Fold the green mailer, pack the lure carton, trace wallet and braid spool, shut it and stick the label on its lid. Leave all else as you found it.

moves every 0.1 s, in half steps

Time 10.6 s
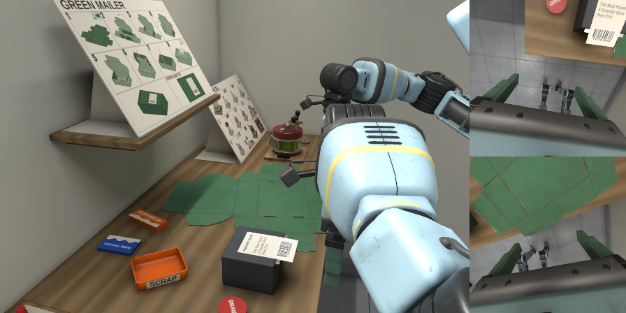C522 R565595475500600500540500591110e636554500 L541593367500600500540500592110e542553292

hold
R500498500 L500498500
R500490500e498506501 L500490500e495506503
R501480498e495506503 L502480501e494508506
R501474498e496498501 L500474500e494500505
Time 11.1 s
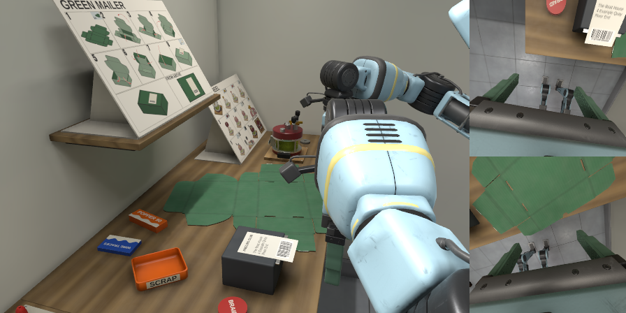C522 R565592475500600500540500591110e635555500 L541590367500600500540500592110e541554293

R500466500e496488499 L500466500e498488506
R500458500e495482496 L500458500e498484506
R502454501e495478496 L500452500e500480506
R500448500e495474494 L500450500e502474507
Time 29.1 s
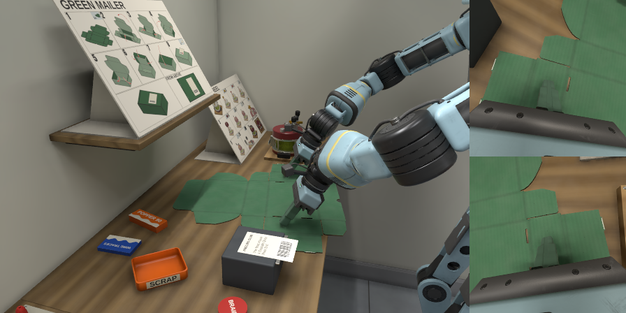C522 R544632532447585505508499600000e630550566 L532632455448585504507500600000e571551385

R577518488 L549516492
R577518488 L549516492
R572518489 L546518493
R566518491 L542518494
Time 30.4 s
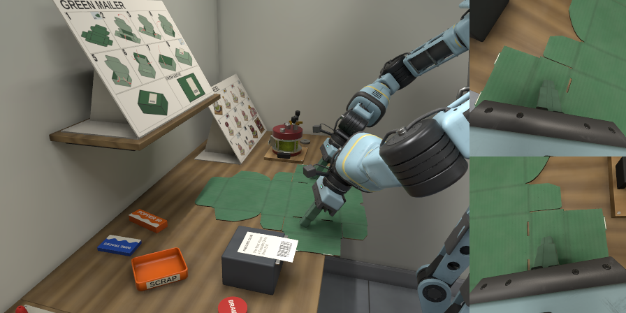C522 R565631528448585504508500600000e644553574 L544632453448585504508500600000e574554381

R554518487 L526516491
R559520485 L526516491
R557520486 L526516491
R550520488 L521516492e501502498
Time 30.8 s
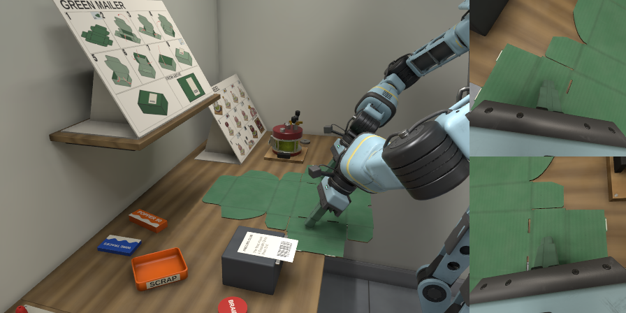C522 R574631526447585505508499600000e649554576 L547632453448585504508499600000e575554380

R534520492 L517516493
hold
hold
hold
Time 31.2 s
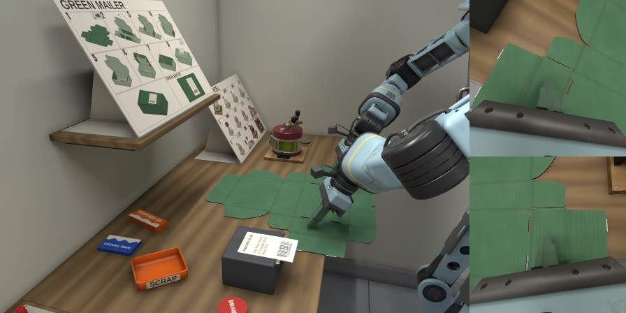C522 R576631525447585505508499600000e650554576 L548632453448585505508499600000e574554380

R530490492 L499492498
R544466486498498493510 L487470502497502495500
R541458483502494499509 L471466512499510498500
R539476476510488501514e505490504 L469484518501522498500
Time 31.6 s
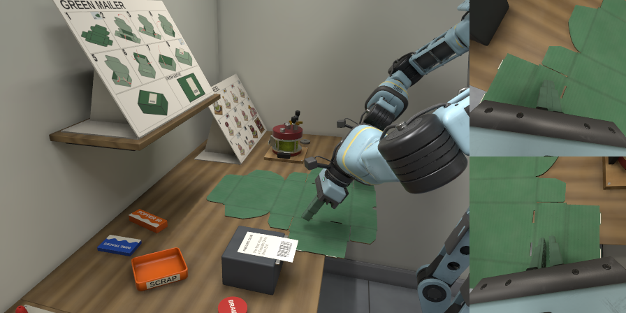C522 R584625522449586504505498600008e653552579 L545627454450587506513500599000e572551379

R544496459522474503500e492504491 L472504523500540494500
R542496446534458506509 L472504531500558492500
R543502434542444507500 L474506536499574489500e475456499
R539500428547436510506 L476504537499582489500e469442513
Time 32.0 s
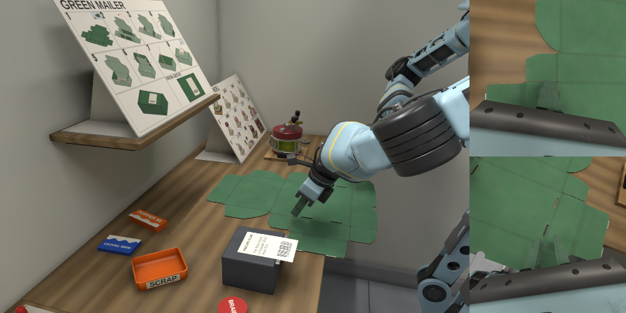C522 R593624510442581508473472592028e649555576 L538627461463589526555498583000e568544379

R531500440543444509500 L480502531500572492500e467436525
R522502455534458506500 L486502525502556494500e476448530
R517504464526466504500 L492506519500546494500e482464530
R515502465524468505500 L493504517500544494500
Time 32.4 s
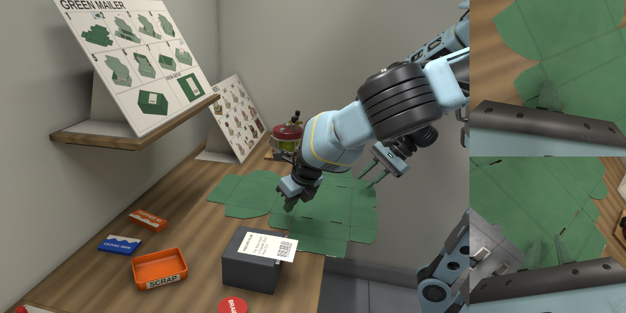C522 R597624500435576507449449569029e643558569 L535627466481590538584495554000e563533384

R514502467524468505507 L493504517500542494500
R514502467524468505500 L490502518499542496500
R514502469524470505500 L492504519499544496500
R514502469522472505500e475504473 L494504519500544494500
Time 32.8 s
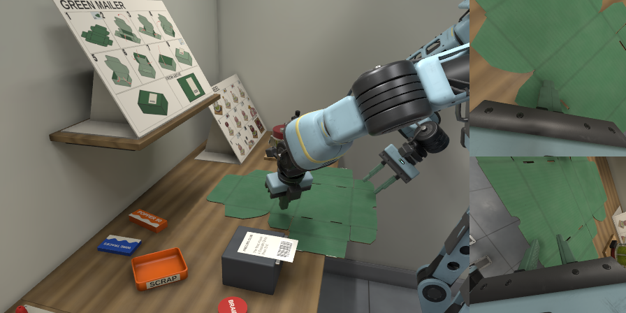C522 R600624493431572505438437546036e639560564 L532627470497591541596492526000e562532390

R512502468522472505505 L492502519500544494500e515542526
R511502470522472505500 L492504520499548496500
R513506472520474504500 L494508521500552494500
R508528481512484502500 L494502519501542496500
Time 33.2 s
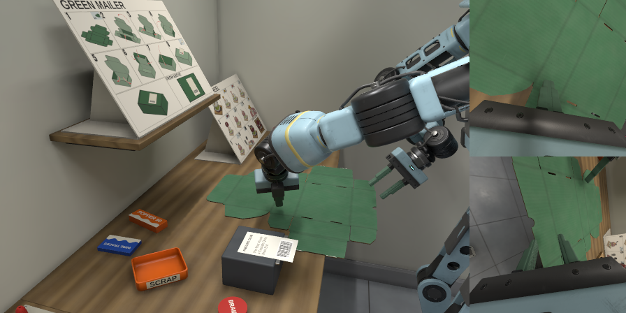C522 R603625487428569501433429523041e634560559 L530627474515591539599487491000e565540399

R500554492504494499500 L496506511501524498500
R484558499e499512483 L499520504500510500500
R465542504500500500500e489500488 L502534501500504500500
R460512507 L499536498
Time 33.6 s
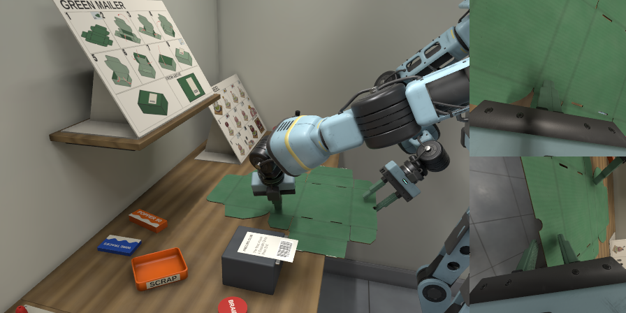C522 R598635487428569502433429521041e633563555 L530632475519590538598487484000e568544407

R465480506500500500486 L500532500
R475440507 L501526498
R479408506500500500472e477456528
R472394508e472446529
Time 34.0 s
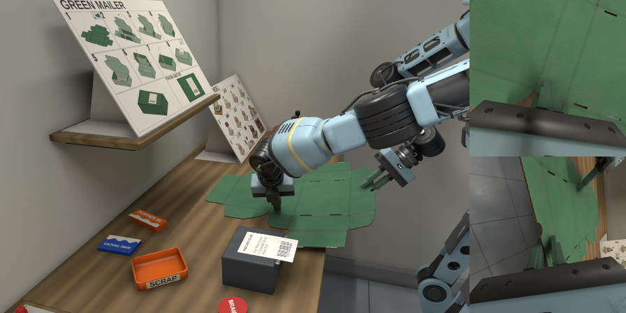C522 R594623488427569501433429521015e630556559 L529632475518590539598487484000e569545409

R468398509501500498493e473446527
R456406514498500499494e475444526
R449412518499500498500
R444422520495500488500 L503526497
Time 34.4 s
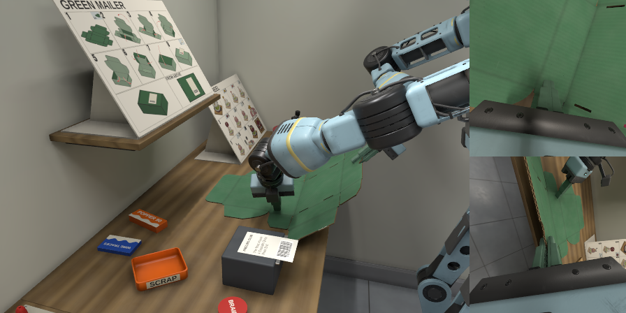C522 R584601491429570501432430521003e624544564 L529632475519590539598487484000e569545409

R442438520493500475500
R442450520490500465500
R441454522486500458500
R439460521486502458500
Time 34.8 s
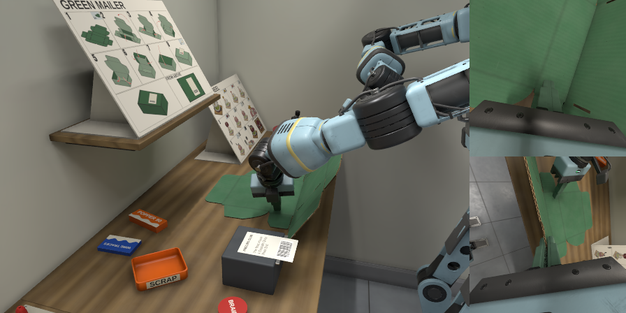C522 R573593494447585495417450525003e621529570 L529632475519590539598487484000e569545409

R437466521487502460500e481440500
R447474517489502467500e481456492
R459480512491502476500e486474491
R477488508496502486500e492488493
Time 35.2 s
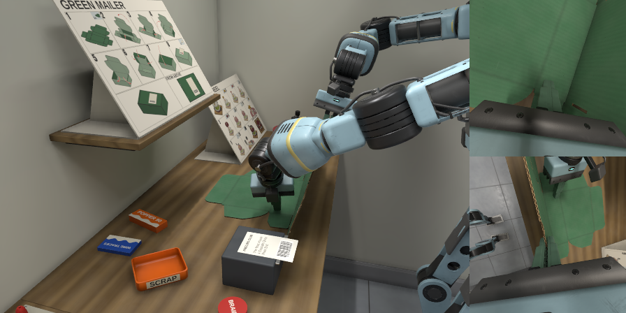C522 R562587498471595487408475529003e618520569 L529632475519590539598487484000e569545409

Re496496499
hold
hold
hold
R499498502
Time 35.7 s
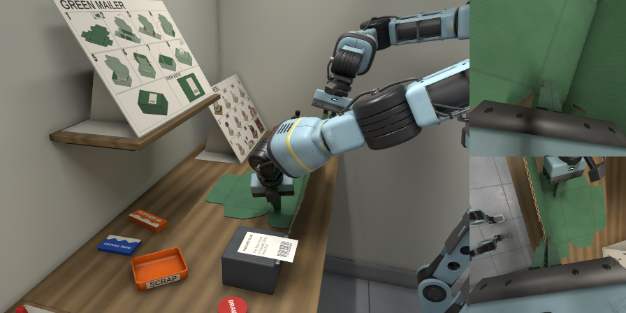C522 R562587498472595488407476529003e617520568 L529632475519590539598487484000e569545409

R520504496498500499500
R543516488497500495500 L503526497
R560532481497502491500 L504506495
R570546477496502484500 L501480490
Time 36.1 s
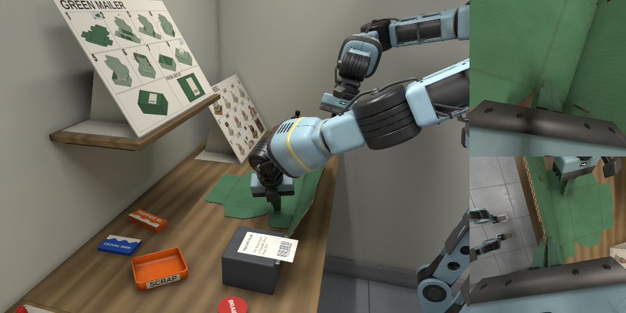C522 R569590495474596486407479530003e619523569 L530632475519590539598487484000e568545408

R569564479495500482500e509534497 L498448487498498499500
R562580481494500479500e509540492 L497426482498494499500
R550594486494500479500e509548486 L501432475494478498500e474442435
R536600490495500482500e508554481 L506442468493458496500e478438428
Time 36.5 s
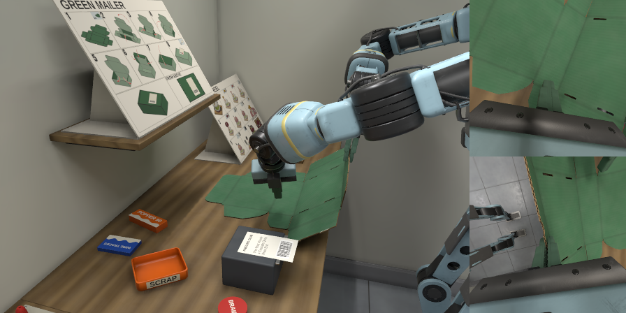C522 R582605492486597483405491530003e621531568 L529619471516591538599486491000e563536396

R523592492496500486500e506548481 L507448464492442493500e481430432
R514578496e504540480 L514458462490436493500e486432443
R509558499499500496500e503530484 L520468462490434493500e491440453
R504528501e501514490 L521474465492434493500e495448461
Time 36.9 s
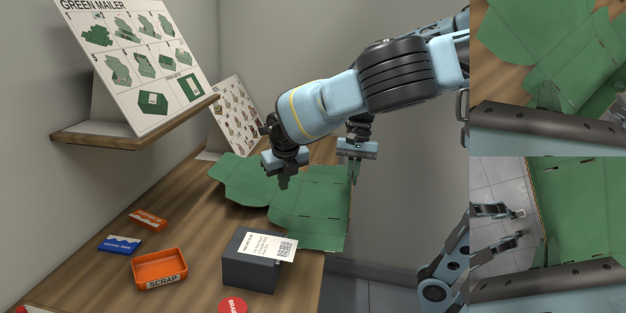C522 R585621491491598481405497530003e622539565 L532609464502593536592484536000e560521383

R502510501 L528482465492436491500e500462465
L543492463494440492500e507492456
L553496462495442494500e514512448
L564500461497442497500e519530443
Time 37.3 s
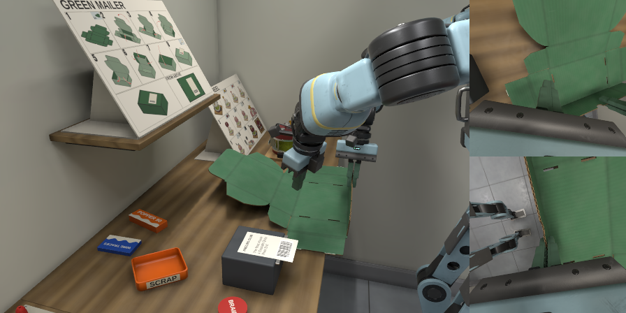C522 R585622491491598481405497530003e622540565 L540606456491595530566483573000e562517373

L569500460499442498500e520532450
L566500464499450498500
L552498472500460500500
L530500484500476500500
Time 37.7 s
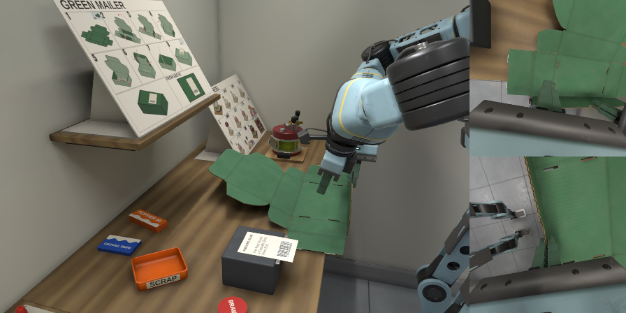C522 R585622491491598481405497530003e622540565 L553605449482595525539483591000e565523364

hold
hold
hold
hold
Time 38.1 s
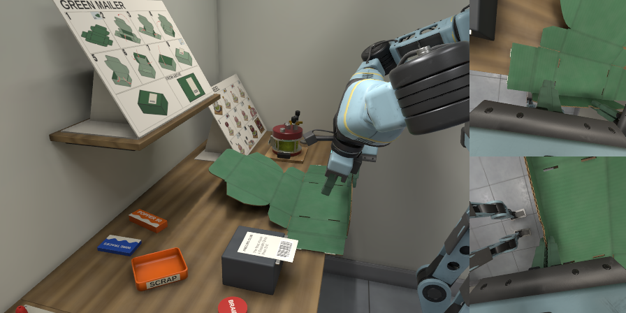C522 R585622491491598481405497530003e622540565 L555605448480595524532483593000e566523364

hold
L527508487
L555516477499500498500
L570524469
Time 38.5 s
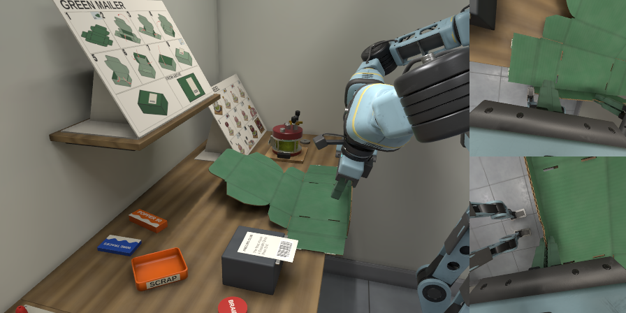C522 R585622491491598481405497530003e622540565 L563607445481595524532483593000e567525361

L570530469499498498500e514522481
L562548475e513530491
L546566485e512542502
L527580494e512548510
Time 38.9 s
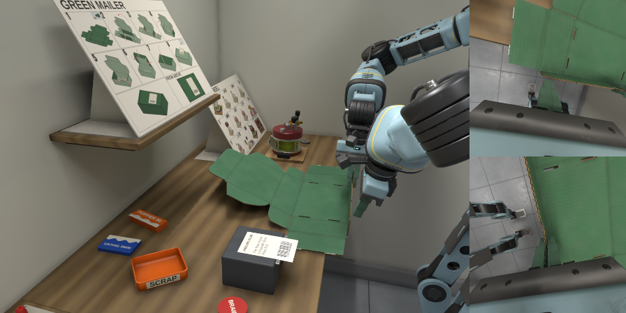C522 R586622491491598481405497530003e622540565 L574616441482596523531483594000e570532359

L504578501e507542519
L471554514497500495500
L446530525497502489500
L434512536496502484500
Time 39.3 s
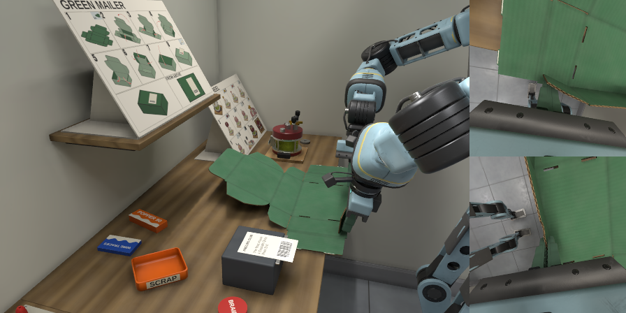C522 R585622491491598481405497530003e622540565 L568629444487597522531483594000e569536365

L441508543493502481500
L458504556492502477500
L477502568492502472500
L501502573490502470500e489504591
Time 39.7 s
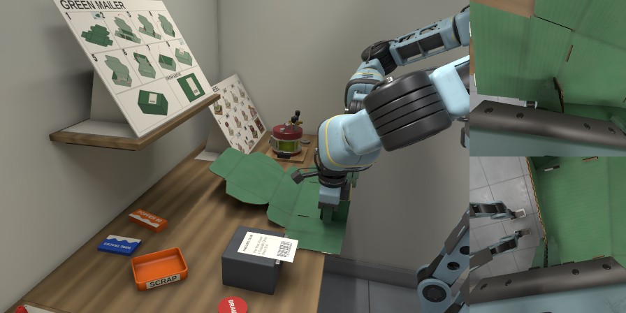C522 R585622491491598481405497531003e622540565 L560630454503599517530483594000e564535380

L522500572492502472500e495510584
L539498562494502479500e502514568
L551500551496502486500e505514552
L552498535
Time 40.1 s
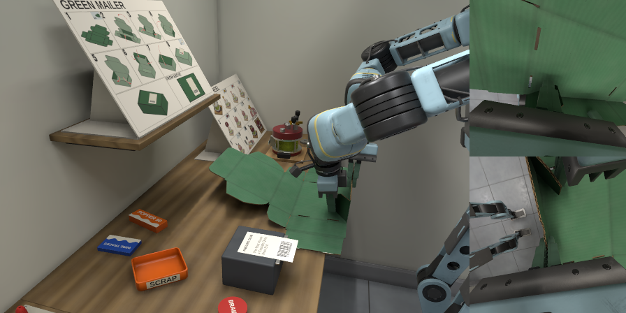C522 R586622491491598481405497531003e622540565 L568629469519597512528483594000e564537395

L552500516499500498500
L534500504
L509498499
L479492494501500502500
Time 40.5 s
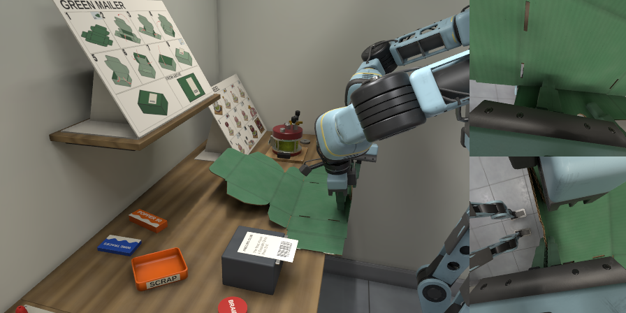C522 R586622491491598481405497530003e622540565 L573629470519597511528483594000e564538397

L456480487503498505500
L446464477505498510500
L447450467505500516500
L456432453507498525500e485440433
